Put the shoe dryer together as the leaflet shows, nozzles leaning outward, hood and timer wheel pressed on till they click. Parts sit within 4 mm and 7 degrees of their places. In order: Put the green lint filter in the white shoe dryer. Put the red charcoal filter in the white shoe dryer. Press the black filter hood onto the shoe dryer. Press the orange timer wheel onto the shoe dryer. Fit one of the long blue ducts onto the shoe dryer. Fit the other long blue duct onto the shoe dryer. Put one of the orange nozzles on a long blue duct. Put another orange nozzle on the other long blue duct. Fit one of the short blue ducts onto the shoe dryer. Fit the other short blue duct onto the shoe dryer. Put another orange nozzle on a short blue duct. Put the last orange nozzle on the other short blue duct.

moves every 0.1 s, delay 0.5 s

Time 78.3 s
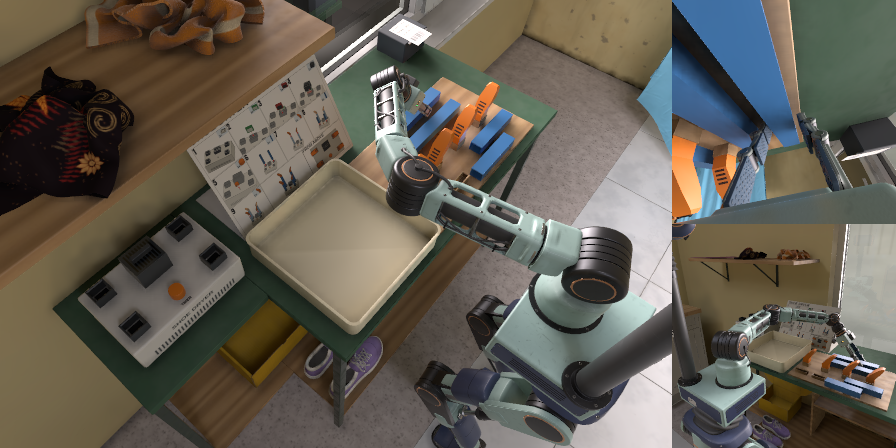C557 R554765521540576551421500562048e532699399

hold
hold
hold
R500489500
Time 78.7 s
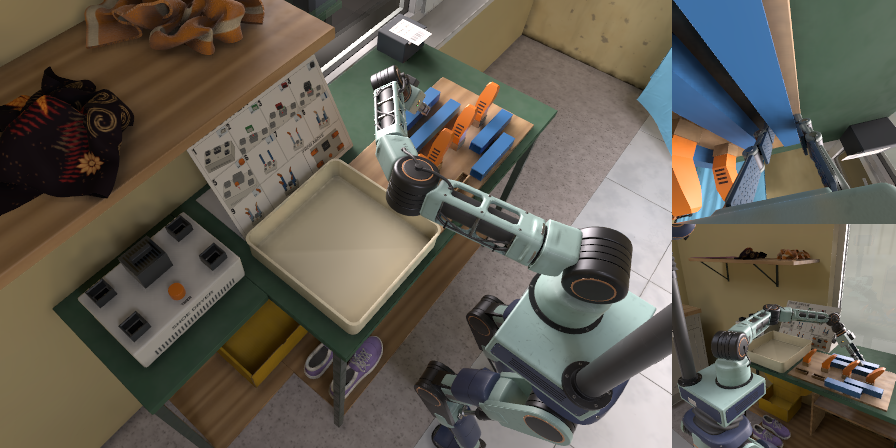C557 R553765521541576551421500562035e532699399

R500477498500499500500
R499466491499495499500
R498460483497491497500
R498458476496488494500e493469470
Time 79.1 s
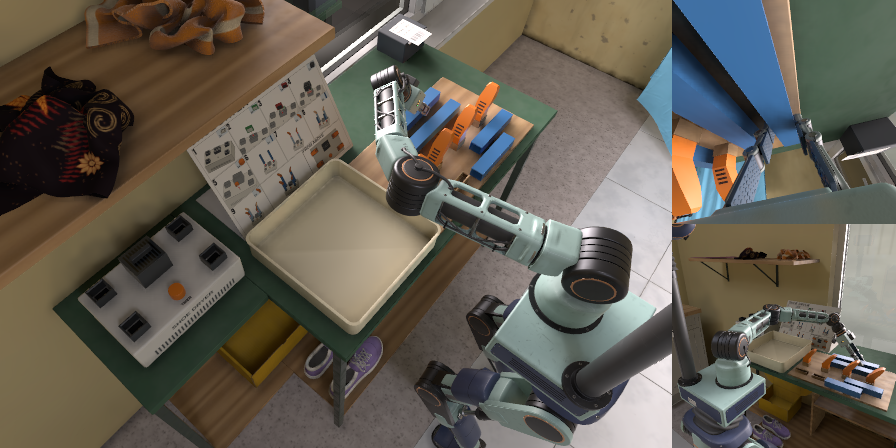C557 R553765521541576551422500562035e532699399

R498459471496486493500
R497461469496485492500
R498464469495485492500
R498473469495485492500
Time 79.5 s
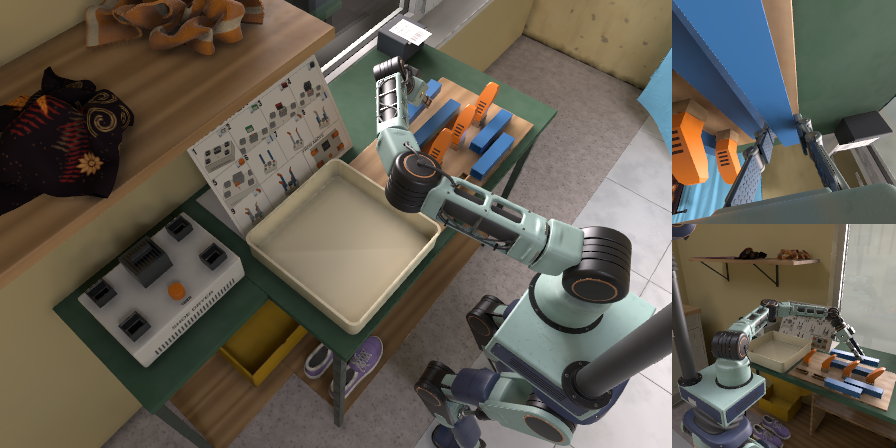C557 R553754519538576552418502558035e531692396

R498482469496485492500
R498489471497486492500
R498492474497487493500e504485471
R499495480497490494500e504489479
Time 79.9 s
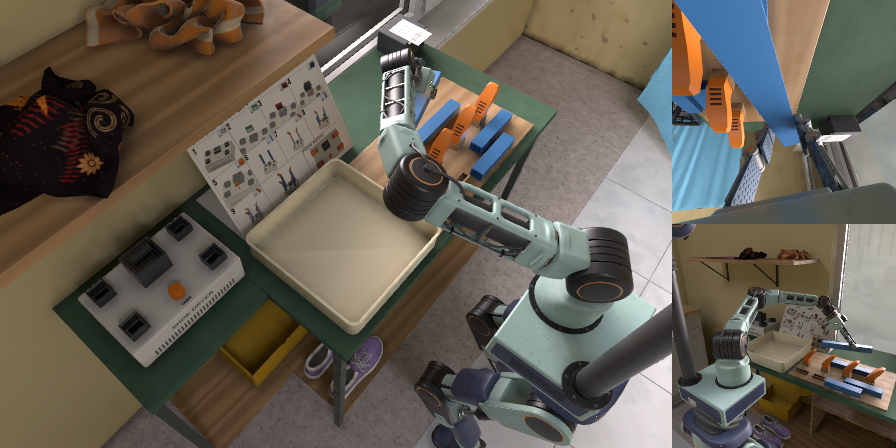C557 R552736507534575556408513538035e529677382

R500497487498494496500e504492487
R500498494499497498500e502496494
hold
hold
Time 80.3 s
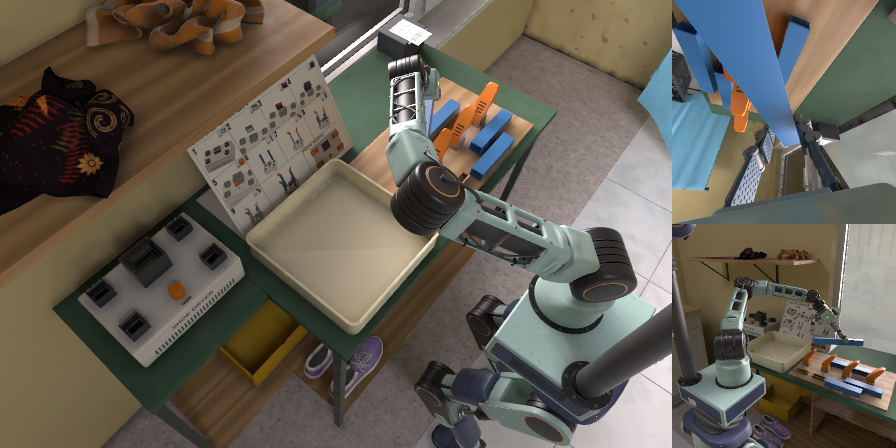C557 R551728494530574560405526516035e530664367

hold
B500501500
B500505500
B500510500
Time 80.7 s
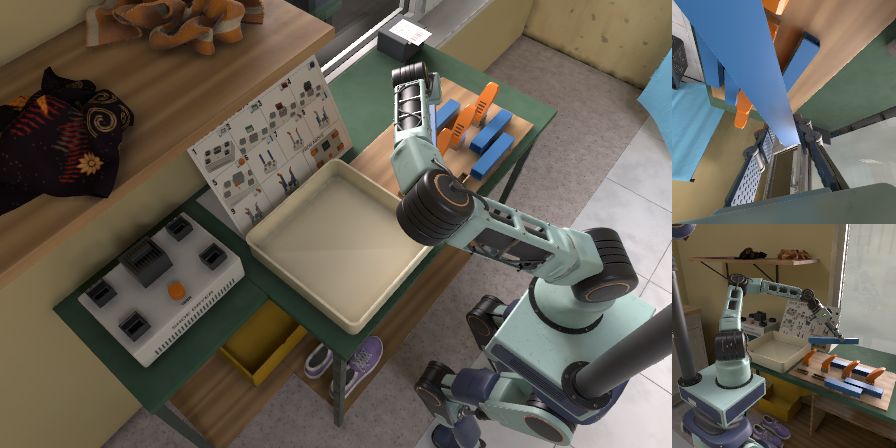C557 R551727489528574561405531507035e532661360

B500515500
B500519500
R500500500 B501523500
B501527500
B500531500
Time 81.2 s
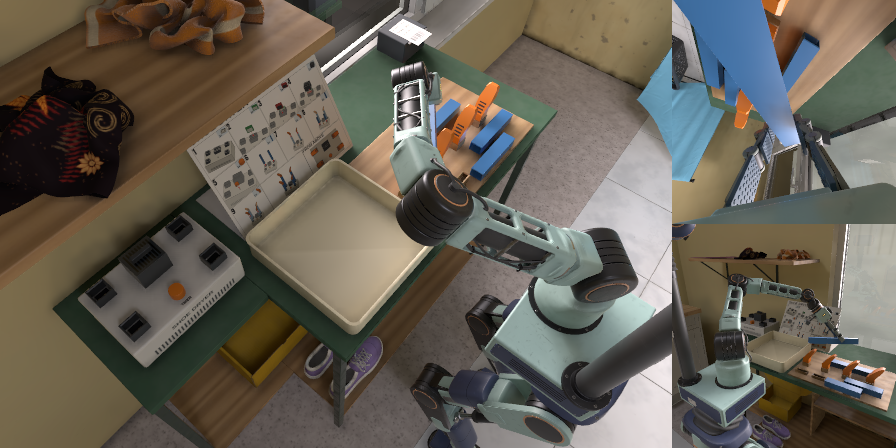C557 R551727488528574561405531507035e531661359

B500533499
B501535499
B501536500
B500537500
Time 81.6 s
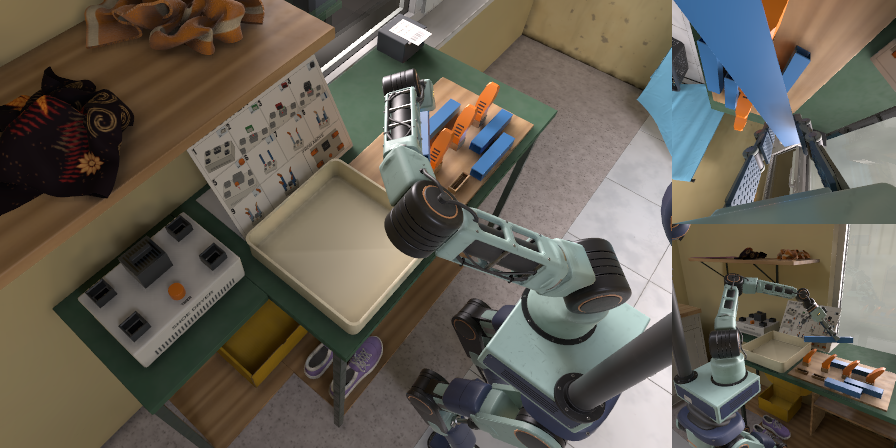C557 R545727482528574561405531507035e526661353

B500538500
B501537500
B501534500
B500531500
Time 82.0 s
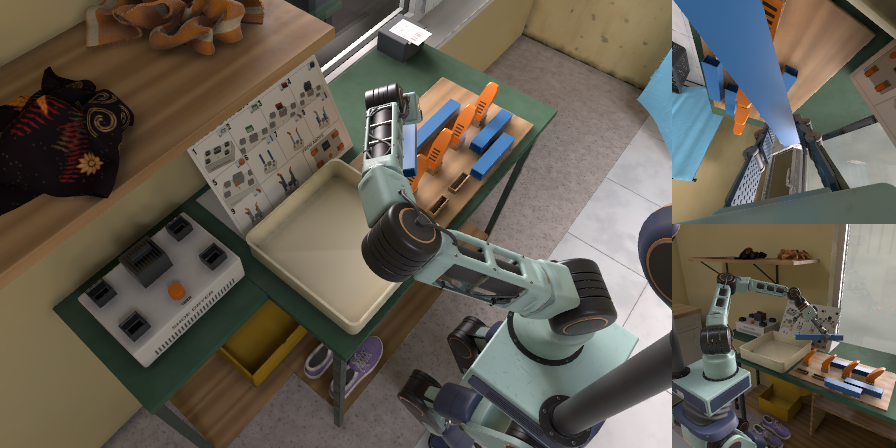C557 R536727472528574561405531507035e516661343

B500529500
B501526500
B501522499
B500518499
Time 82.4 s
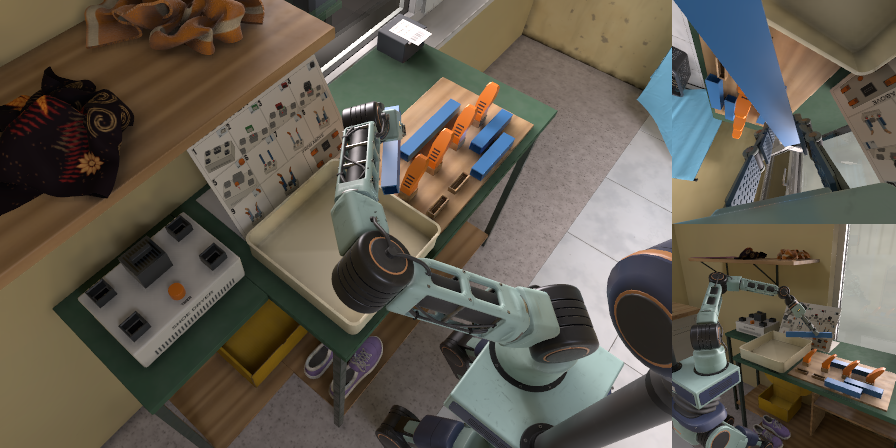C557 R525727460528574561405531507035e505661331

B500513500
B500508500
hold
hold
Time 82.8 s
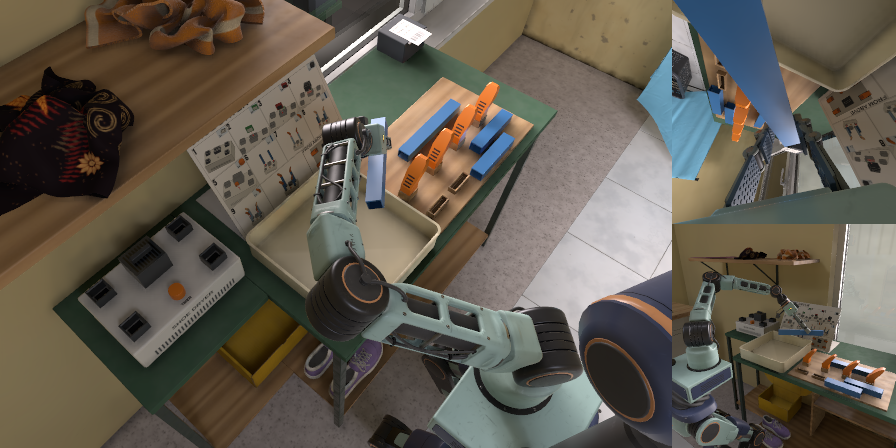C557 R516727450529574561405531507035e497661321

hold
hold
hold
R497499495499497498500
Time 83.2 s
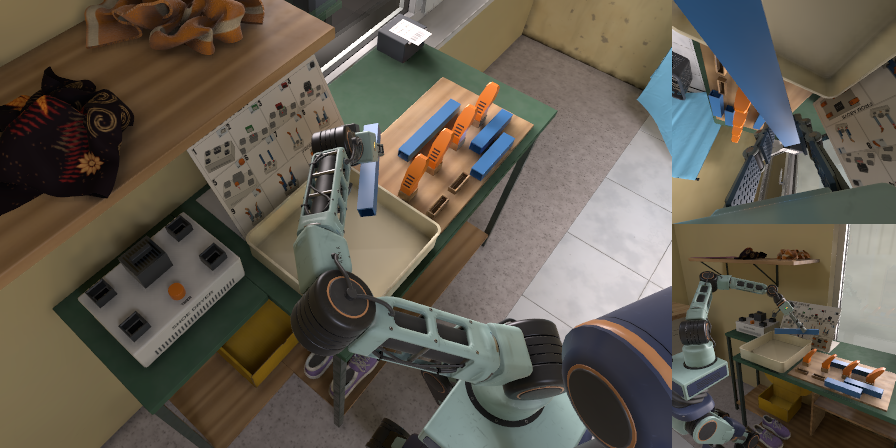C557 R512727446529574561405531507035e493661317

R494498489499493496500
R491497483498488494500
R489497479497486493500
R487497477497485492500
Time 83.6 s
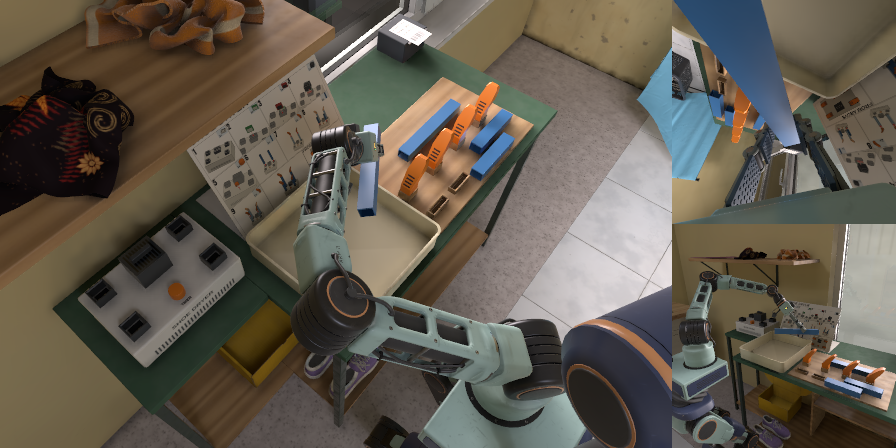C557 R512727446529574561405531507035e493661317

R486497476497483491500
R486496475497483490500
R486496476497483491500
R486497477498484491500
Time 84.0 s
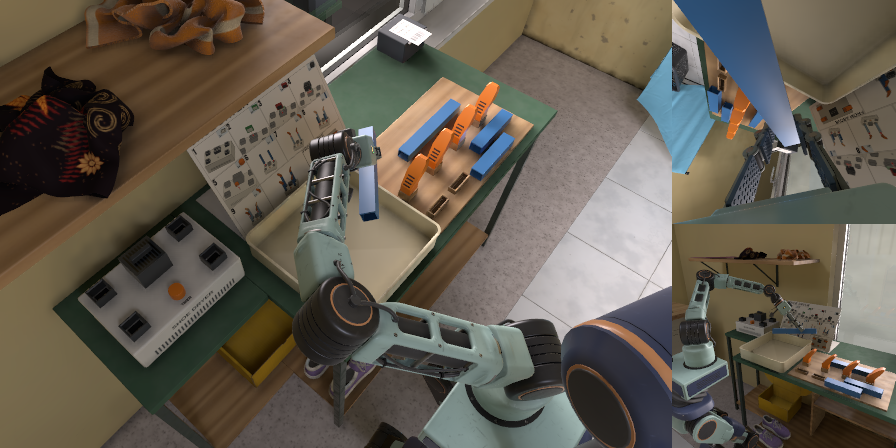C557 R510726442526574562407536497035e494658312

R486497477498483491500e512492477
R484496477498483490500e512493478
R484496477498484490500
R484497478499484490500
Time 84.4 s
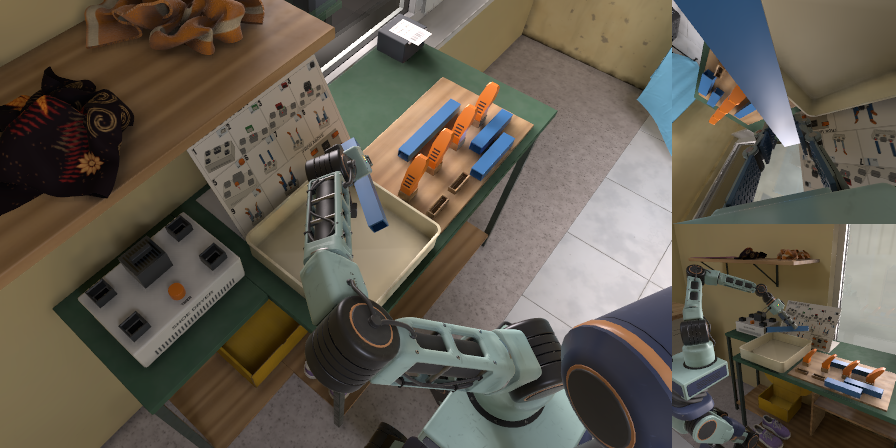C557 R504725432520573565416547473035e499651302

R484497478499483491500
R483496479499484491500
R483496479499484491500
R483497479500483490500
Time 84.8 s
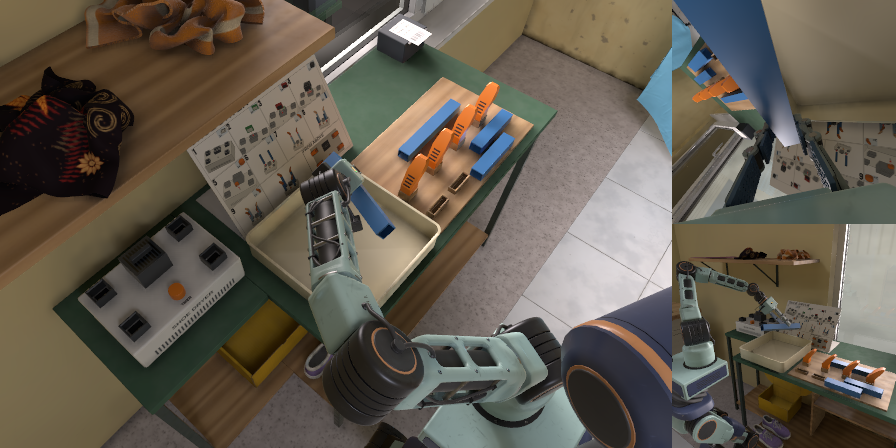C557 R498723421514573567433557453035e505647292

R482496479500483490500
R481496480500484491500
R480496481500484491500
R479496482501483491500
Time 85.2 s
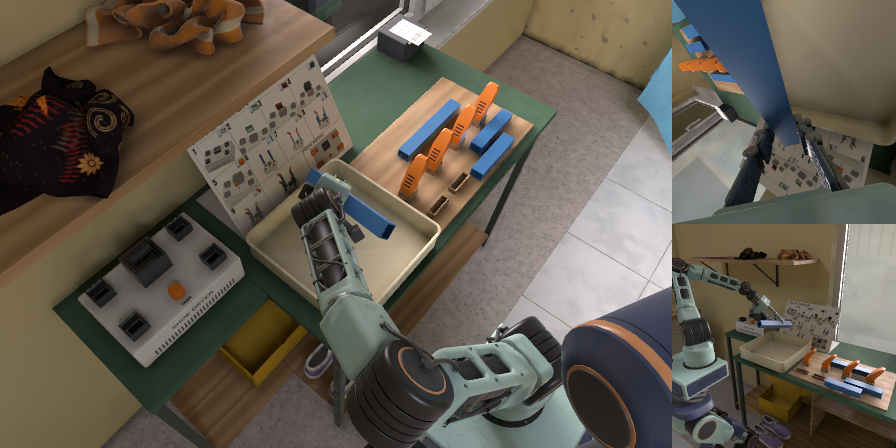C557 R490722412507572569455564438035e512643285

R477496483501483490500
R478497483502484490500
R477496482502483491500
R477496483502483491500e508497495
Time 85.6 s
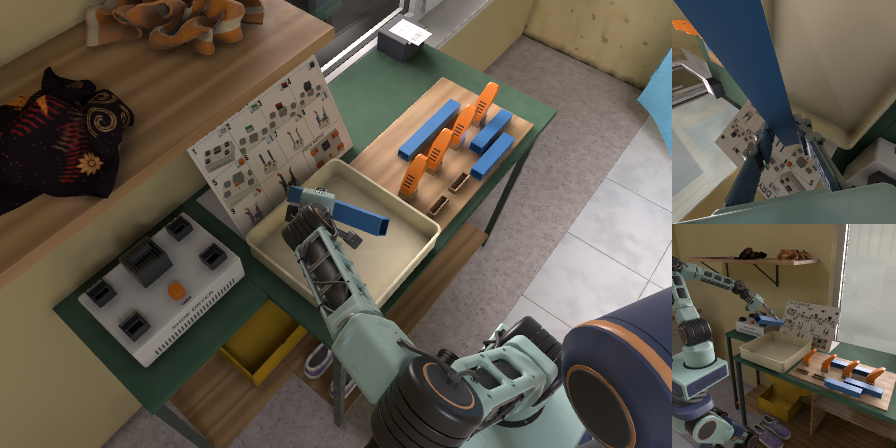C557 R483720403500571570482569430035e518640279

R477496484502483491500
R476497484502484491500
R475496484502484491500
R473496486503484490500
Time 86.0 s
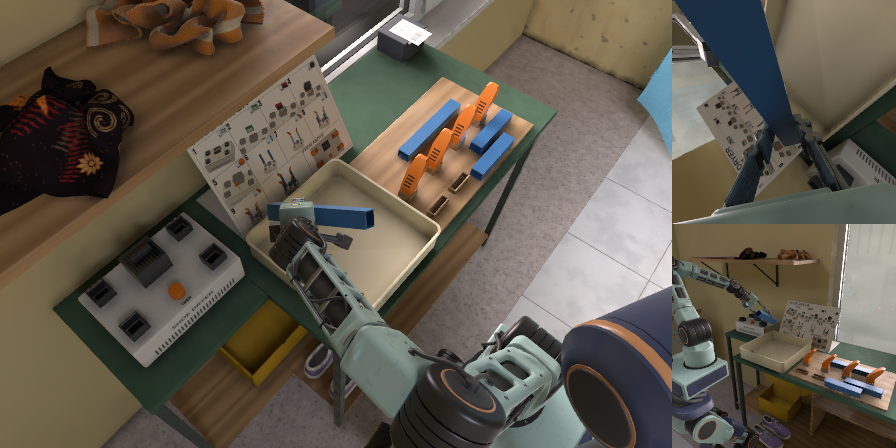C557 R473718395493571571510571430035e522638277

R472496488503483491500
R472496488504483491500
R472495488504483491500
R471495487504484491500
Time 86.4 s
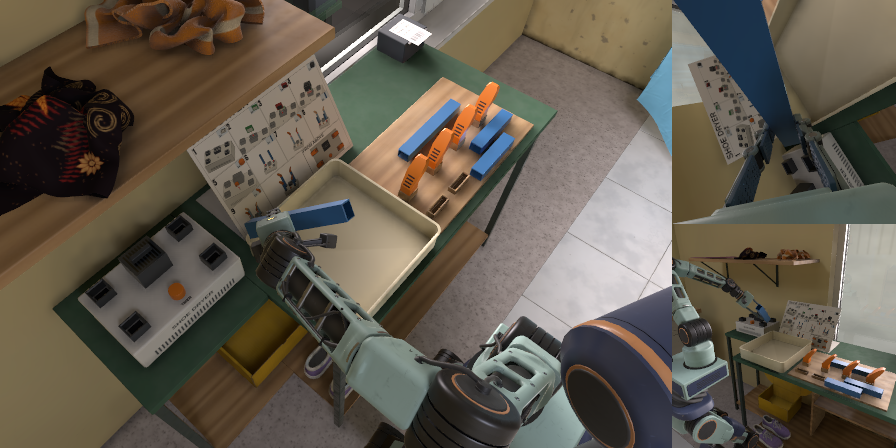C557 R463717388485570570536570438035e526636275

R471495488504484492500
R470495489504483492500
R469494489505483491500e494500508
R468493490505483491500e492502508
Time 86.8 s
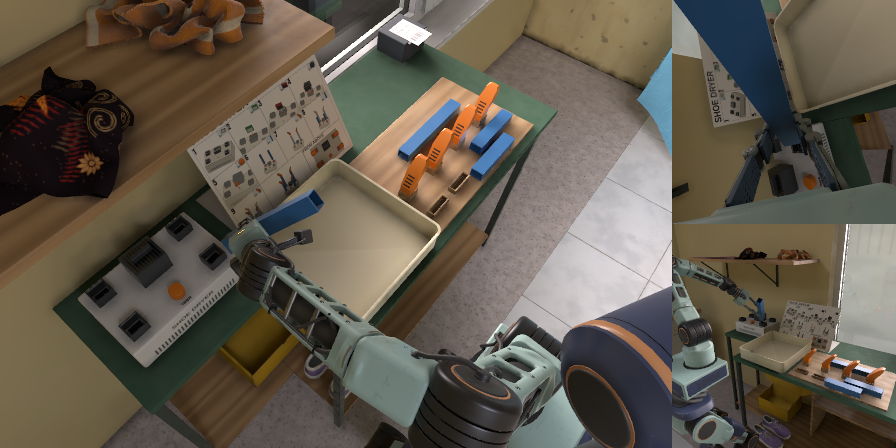C557 R451715382478569569560565454035e526635277

R467493491505484492500e492501510
R466492492505483492500e491501513
R466492492506483492500e491501513
R467492492506484493500e490502513
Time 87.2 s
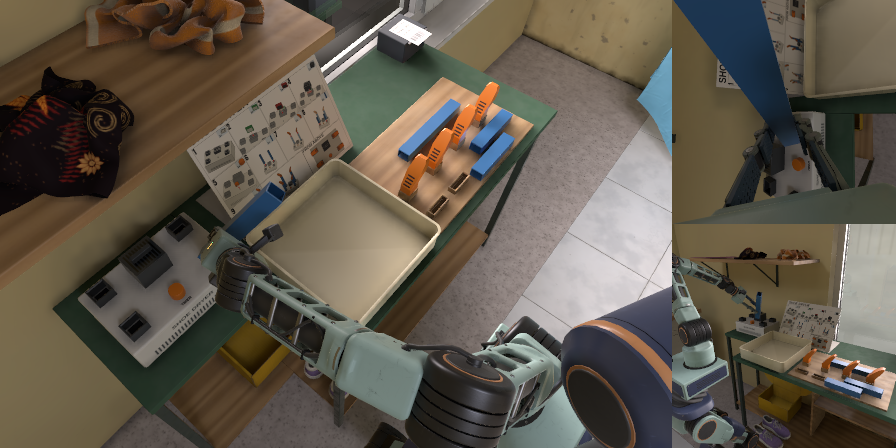C557 R438713377471568567577558475035e525634281

R466493492506484493500
R465495492506483492500
R465498493507483493500
R465501493507484493500
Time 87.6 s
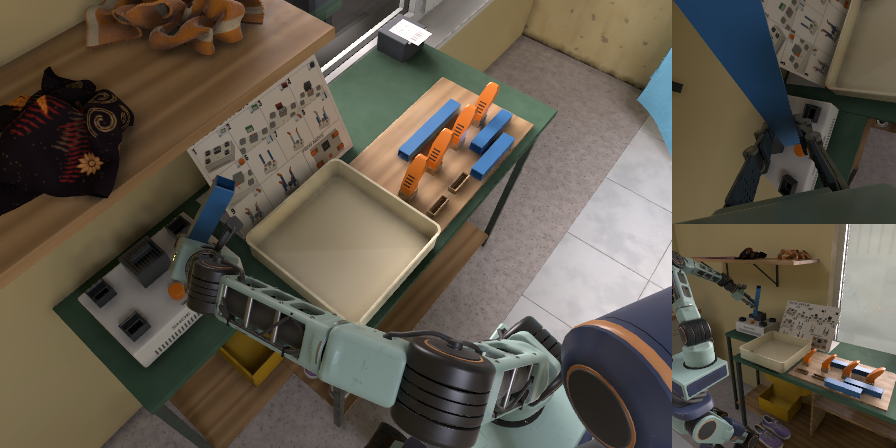C557 R424710373464568564588547499035e521635285

R463503493507484493500
R463506494507484493500
R463508495507483494500
R463509494508483494500
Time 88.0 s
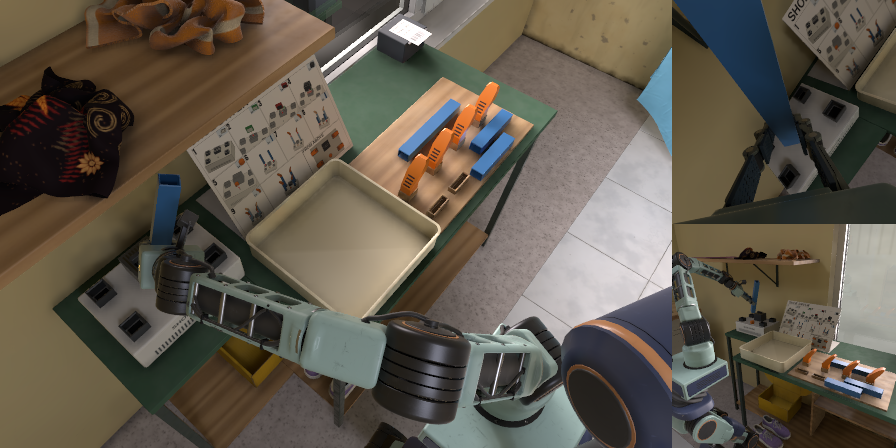C557 R409708369457567561590535525035e516636291

R463510494508484494500
R466511495507485495500
R469513496507486495500
R479514497505490497500
